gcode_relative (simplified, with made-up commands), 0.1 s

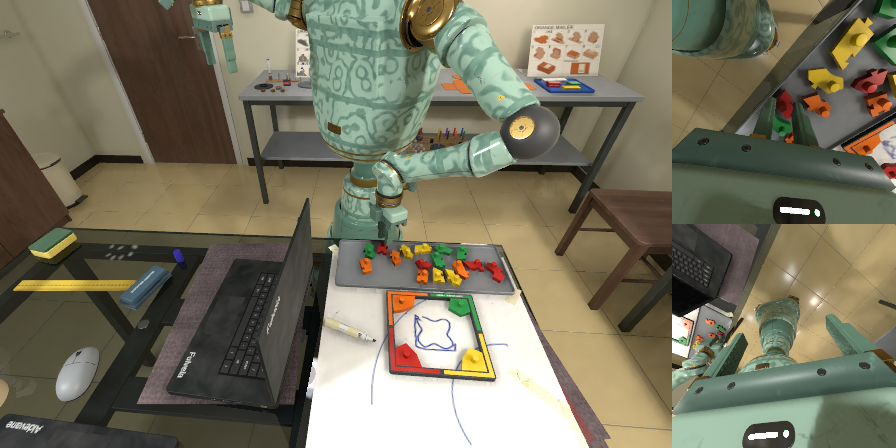R 386 -144 1207, 0 0 -100, 0 -100 0, 110. L 202 273 795, 1 1 -100, 27 96 1, 24. Base. Camera 733 708 1390, -49 -60 -63, -76 65 -3

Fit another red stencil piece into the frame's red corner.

T2 G91 G1 X0.8 Y-0.1 Z-3.8
